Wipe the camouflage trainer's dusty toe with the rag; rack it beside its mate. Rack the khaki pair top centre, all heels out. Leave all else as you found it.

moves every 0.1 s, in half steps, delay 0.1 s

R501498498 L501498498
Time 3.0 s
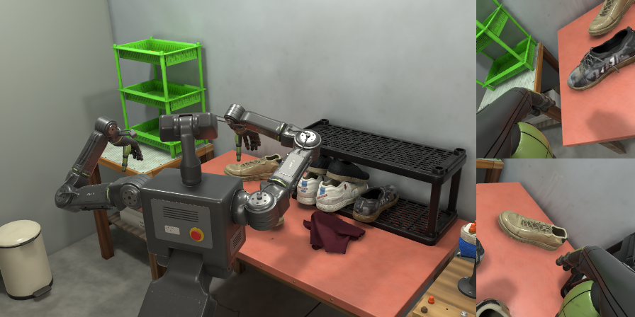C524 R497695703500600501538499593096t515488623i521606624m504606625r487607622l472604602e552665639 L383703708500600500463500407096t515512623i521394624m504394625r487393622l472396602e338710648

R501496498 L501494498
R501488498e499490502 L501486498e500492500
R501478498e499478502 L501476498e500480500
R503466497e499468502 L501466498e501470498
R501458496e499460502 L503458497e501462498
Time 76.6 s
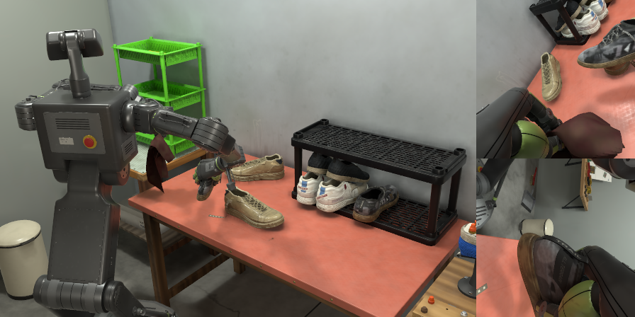C524 R462712676497572569400500496034t525526624i520577625m505573627r487565621l472568609e473631588 L410684730500600500405500468000t511462625i522449626m504446628r487452622l472451609e314637745

B500495497
B501489494
B502483490
B502477486
B502471483
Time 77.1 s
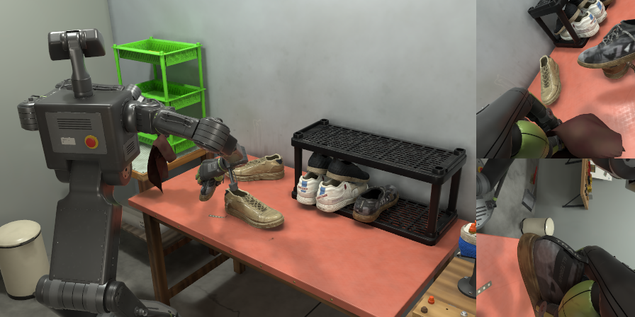C524 R468712673499572569400500498034t525526624i520577625m505573627r487565621l472568609e478631584 L417684728500600500405500470000t511462625i522449626m504446628r487452622l472451609e324637746

B503466480
B503462477
B503458475
B503453472
B504449470
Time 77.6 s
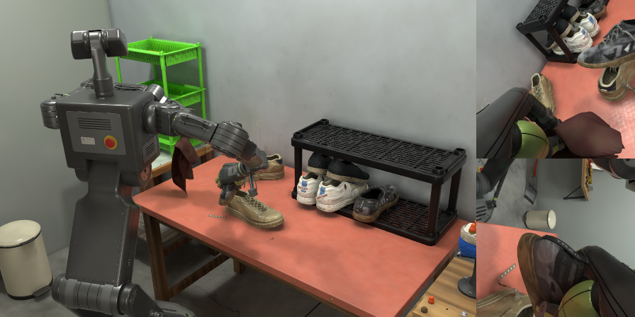C524 R490712661504572569400500506034t525526624i520577625m505573627r487565621l472568609e494631571 L444684721500600500402500478000t511462625i522449626m504446628r487452622l472451609e354637746

B504446468
B504444467
B504441465
R496496499 B504440464
Li495530483 B504440464
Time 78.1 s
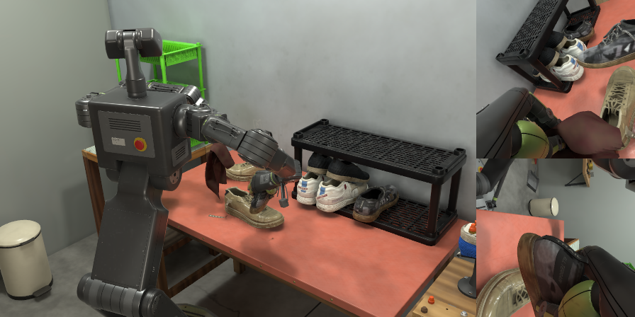C524 R520712641513572568402500518034t525526624i520577625m505573627r487565621l472568609e514631551 L482685706500600500401500490000t511462625i522449626m504446628r487452622l472451609e397637741

B504439464
B504440464
B503441465
B503443466
B504445467
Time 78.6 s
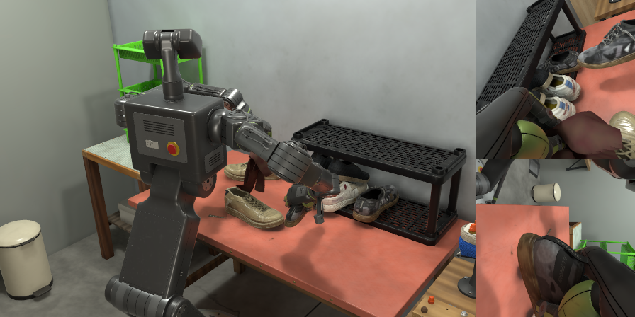C524 R550712615522572566405500531034t525526624i520577625m505573627r487565621l472568609e531631526 L521685684500600500400500503000t512462625i522449626m504447628r487452622l472451609e440637731

B504448469
B503451471
B503455474
B503460476
B503465479
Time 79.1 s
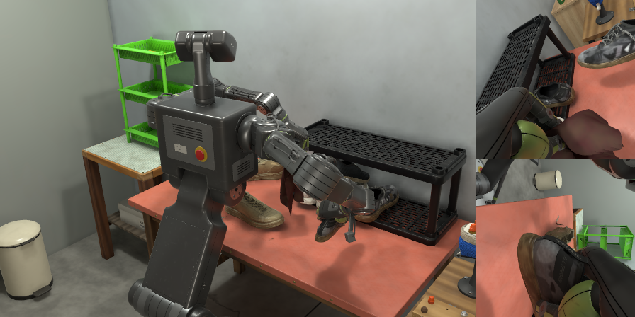C524 R572712591529572563409500541034t525526624i520577625m505573627r487565621l472568609e543631506 L550684662500600500401500514000t512462625i522449626m504447628r487452622l472451609e474637719

B503470482
B502475485
B501480488
B501486492
B501493496
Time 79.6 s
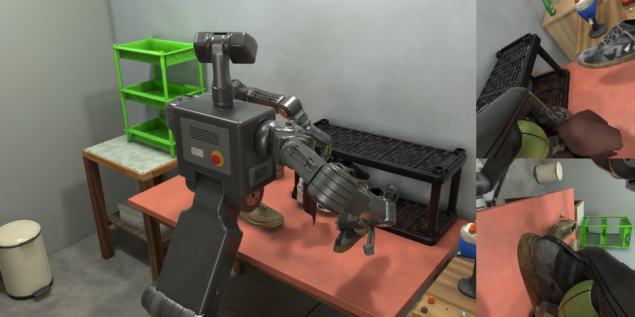C524 R582712577532572561412500547034t525526624i520577625m505573627r487565621l472568609e548631495 L565685650500600500402500520000t512462625i522449626m504447628r487452622l472451609e490637711

hold
hold
hold
hold
hold
